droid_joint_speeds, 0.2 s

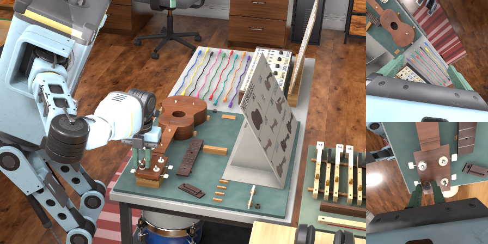R joints 90 72 -83 138 -106 85 -14, 326 -292 884, 0 0 -100, 98 -18 0, 26. L joints 151 58 -90 114 123 -110 87, 366 282 1210, 0 0 -100, -42 91 0, 110. Torso joints 438. Base. Camera 494 -1782 1878, -3 87 -49, 100 4 1

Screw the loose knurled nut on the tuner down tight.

[0.21, 0.00, -0.23, -0.01, 0.02, -0.06, -2.20, 0.77, 0.00, 0.00, 0.00, 0.00, 0.00, 0.00, 0.00, 0.00, 0.000, 0.000, 0.000, 0.00]
